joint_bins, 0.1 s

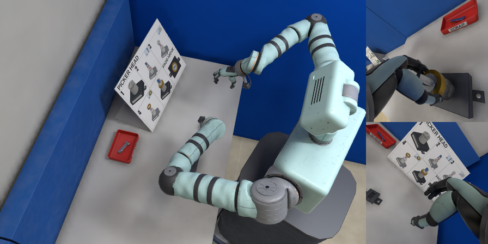R joints 60 75 -62 136 70 -83 96, 416 -197 227, 0 0 -100, 99 17 0, 54, tips 13 6 104, 18 72 105, 4 72 106. L joints 69 31 -87 108 109 -145 -145, 387 113 96, 0 0 -100, -43 -90 0, 51, tips 12 -7 105, 18 -71 105, 4 -71 105. Torso joints 306. Base. Camera 117 615 1397, 25 -42 -87, -83 -56 3

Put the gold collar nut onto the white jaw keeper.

128 128 128 128 128 128 128 172 128 128 128 128 128 128 128 128 128 128 128 128 128 128 128 128 172 128 130 128 128 127 128 128 127 128 128 128 128 128
